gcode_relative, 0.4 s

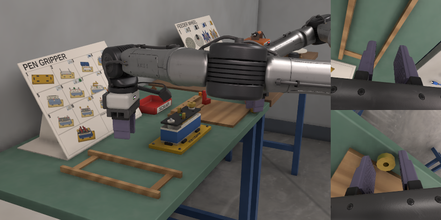R 313 -407 24, 0 0 -100, -52 85 0, 38. L 644 187 138, 0 0 -100, 5 100 0, 31. Base. Camera 379 1118 518, 16 -93 -32, -99 -17 0

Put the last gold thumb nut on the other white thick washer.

T1 G91 G1 X0.1 Y-0.1 Z0.3 A0.0 B0.0 C0.0 S18.2
